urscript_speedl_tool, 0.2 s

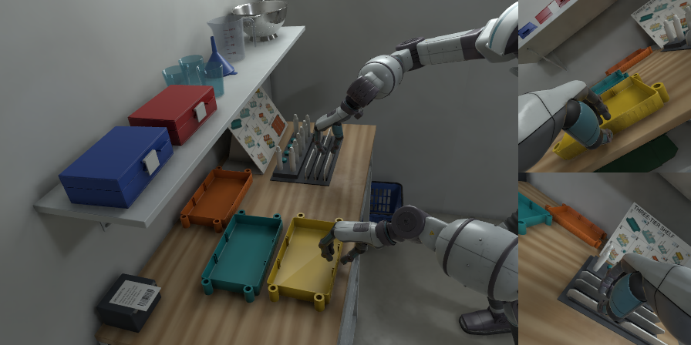R 170 777 1277, 0 100 0, -95 0 30, 14, tips 21 41 153, 33 75 155, 9 75 154. L 127 840 796, -33 94 11, 89 34 -30, 20, tips 22 -38 153, 33 -78 154, 9 -78 154. Base. Camera 883, -6 55 83, 99 12 0

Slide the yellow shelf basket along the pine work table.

speedl(in_tool([0.000, 0.000, 0.000, 0.00, 0.00, 0.00]), a=5) # right
rq_move(225) # right
set_thumb([0.000, 0.000, 0.000]) # right
set_index([0.000, 0.000, 0.000]) # right
set_middle([0.000, 0.000, 0.000]) # right
speedl(in_tool([-0.003, 0.017, 0.053, 0.00, 0.00, 0.00]), a=5) # left
rq_move(233) # left
set_thumb([0.000, -0.015, 0.000]) # left
set_index([0.001, 0.019, -0.002]) # left
set_middle([0.000, 0.020, 0.000]) # left
set_base([0.000, 0.000, 0.00])
